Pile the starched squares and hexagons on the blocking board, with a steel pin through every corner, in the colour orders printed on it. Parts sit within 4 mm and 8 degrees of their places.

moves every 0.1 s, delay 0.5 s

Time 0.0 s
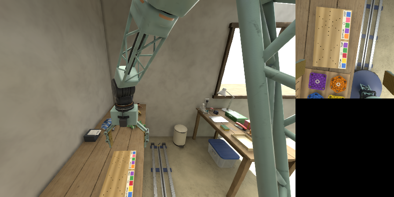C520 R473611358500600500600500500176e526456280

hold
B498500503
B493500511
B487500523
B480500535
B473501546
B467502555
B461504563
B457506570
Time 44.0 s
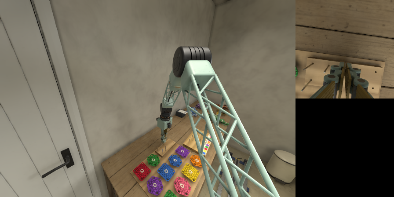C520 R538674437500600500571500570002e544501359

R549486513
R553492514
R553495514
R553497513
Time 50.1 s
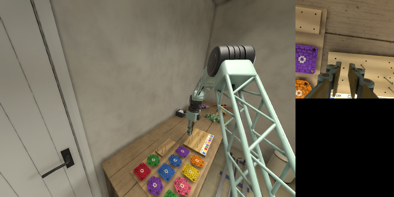C520 R600660445501600501571498570020e579500356

R449500479
R450500480
R450502480
R451506481
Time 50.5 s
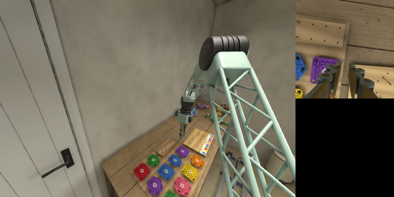C520 R578660436501600501571498570020e567493351

R460515484
R472522489
R486527495
R496526499
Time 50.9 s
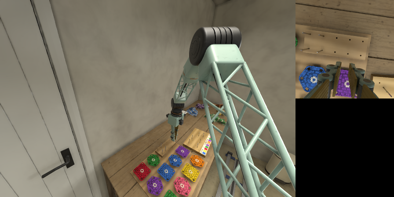C520 R557660427501600501571498570020e555488346

R501519500
R501513500
R500506500
R500502500
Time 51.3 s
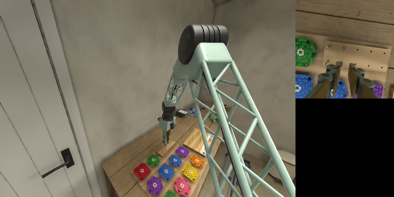C520 R539665420502600501571498570020e544489346

hold
hold
R500500500500500500480
hold
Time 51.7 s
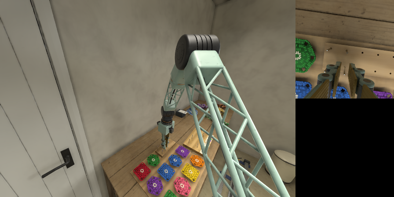C520 R538674420500600500571500570020e544493351

hold
hold
hold
hold
R500498500
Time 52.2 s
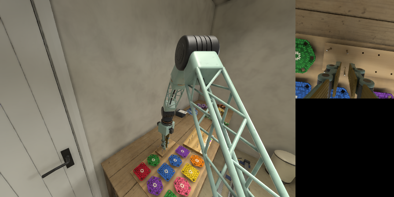C520 R538674420500600500571500570020e544494352

R500486500
R502473501
R510462504
R521462510
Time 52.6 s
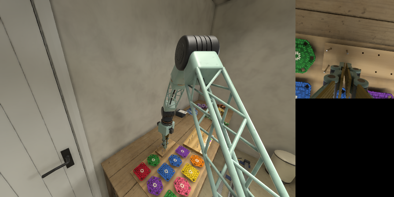C520 R538674420500600500571500570002e544494352

R535469516
R545480521
R550490523
R551495524
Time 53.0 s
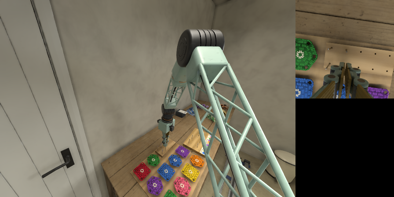C520 R539666421500600501571499570002e545490348

R552498524
R552499523
R552500523
R551501524
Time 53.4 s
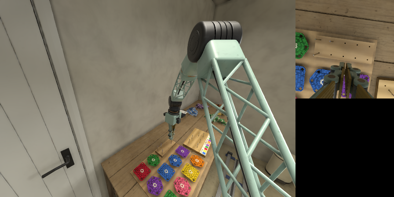C520 R554655427499600500571501570002e553486344

R551502524
R552501524
R552501523
R551501523
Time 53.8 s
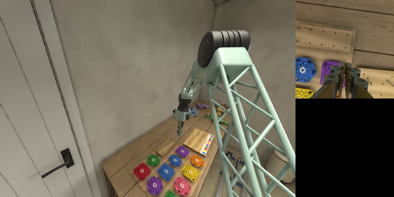C520 R576653437499600499571502570002e565491348

R551502523
R552501524
R552502524
R551502523
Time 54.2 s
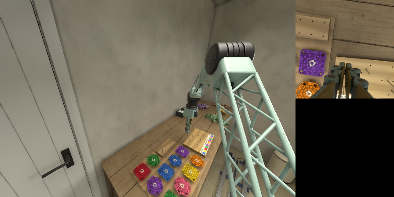C520 R598653447499600499571502570002e577498354

R551503523
R551504524
R550510523
R546517521
